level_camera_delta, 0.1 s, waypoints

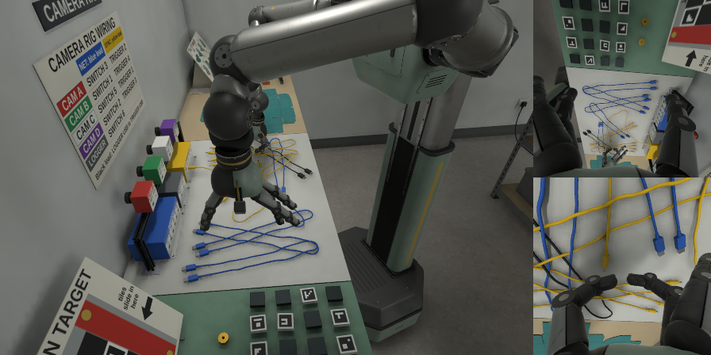R -93 725 1077, -16 99 2, -88 -13 -45, 12, tips 0 -16 129, 23 102 130, 0 14 131, -23 103 129. L -72 457 441, -1 100 0, -100 -1 -6, 126, tips 0 76 145, 23 -102 129, 0 -74 147, -23 -102 129. Base. Camera 791, -3 62 78, 100 5 0

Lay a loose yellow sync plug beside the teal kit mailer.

R519514503499509501501t500500500i500500500m500500500r500500500 L500500499t500500500i500500501r500500501 B499500500
